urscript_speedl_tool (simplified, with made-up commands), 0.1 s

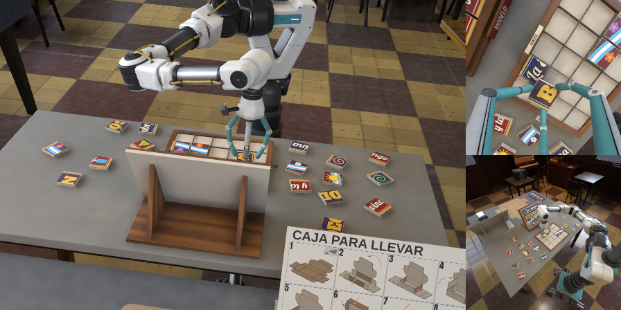R 94 884 1360, 0 100 0, 8 0 100, 56, tips 0 -31 198, 31 18 199, -31 18 199. Base. Camera 936, 3 54 84, 100 -6 0

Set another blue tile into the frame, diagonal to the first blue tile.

speedl(in_tool([-0.039, 0.017, 0.017, 0.01, 0.03, 0.04]), a=5)
rq_move(195)
set_thumb([0.000, -0.013, 0.005])
set_index([0.009, 0.006, 0.009])
set_middle([0.000, 0.000, 0.000])
set_base([0.000, 0.000, 0.00])
